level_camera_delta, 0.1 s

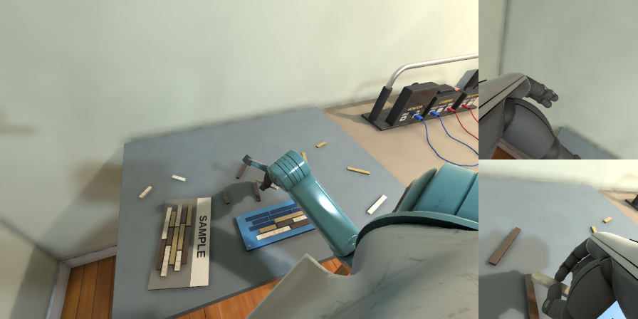R 81 521 425, -34 93 11, 54 10 84, 1, tips 18 35 106, 18 57 108, 6 45 63. L -341 -23 169, 49 50 71, 85 -11 -51, 96, tips 15 12 123, 21 -106 124, 4 -106 125. Base. Head -41 44. Camera 1430, 0 70 71, 100 0 0

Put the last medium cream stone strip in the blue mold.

R496500476498481501499t500506498i501494497m500500500 L500500500 B500500500 E500500
